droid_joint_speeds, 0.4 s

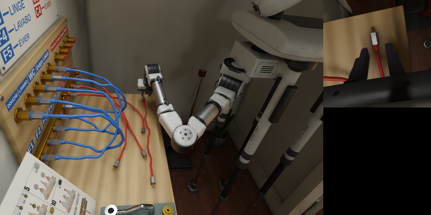R joints -47 71 81 130 -84 -82 9, 598 -209 65, 2 -46 -89, -100 -2 -1, 29. Torso joints 642. Camera 737 754 709, -19 -78 -60, -98 15 12

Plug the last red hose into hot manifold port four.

[0.04, -0.05, 0.08, -0.06, 0.09, 0.04, 0.04, 0.73, 0.000]
